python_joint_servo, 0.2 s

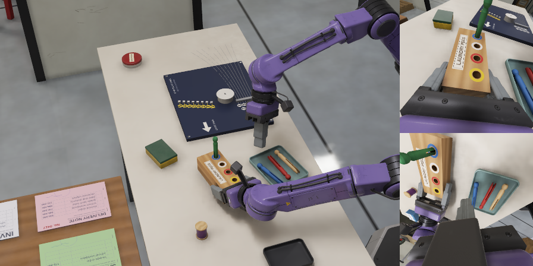R joints 148 -10 1 77 49 -71 66, 608 -106 104, 17 31 -93, -76 -56 -33, 0. L joints 102 -6 19 31 67 -67 105, 719 -47 24, 21 -86 -47, -97 -23 -1, 74. Torso joints 524. Camera 1052 1224 1345, -15 -74 -65, -97 24 -5
right.servo_j([2.577, -0.181, 0.015, 1.345, 0.849, -1.237, 1.160])
right.gripper.move(0.000)
left.servo_j([1.788, -0.097, 0.333, 0.542, 1.174, -1.166, 1.831])
left.gripper.move(0.074)
torso.move(0.524)

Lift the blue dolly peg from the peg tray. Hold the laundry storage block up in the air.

right.servo_j([2.539, -0.113, 0.044, 1.348, 0.902, -1.261, 1.189])
right.gripper.move(0.013)
left.servo_j([1.787, -0.098, 0.332, 0.540, 1.173, -1.164, 1.831])
left.gripper.move(0.064)
